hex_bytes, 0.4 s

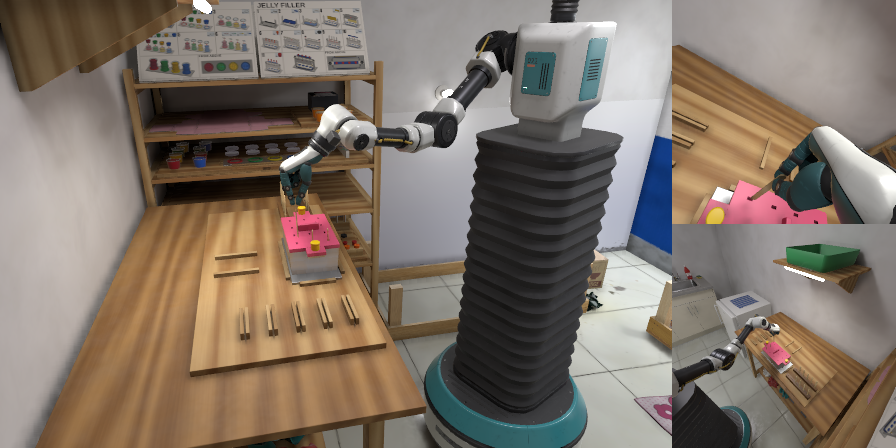R -111 406 1104, -6 99 -11, -100 -7 -7, 0, tips 15 39 124, 17 51 126, 6 45 62, -10 43 56, -21 41 52. Base. Camera 630, -1 39 92, 100 2 0

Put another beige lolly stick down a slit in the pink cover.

7F37F18787A97F8813FFF800800800800800800800800800800800800800800800800800800
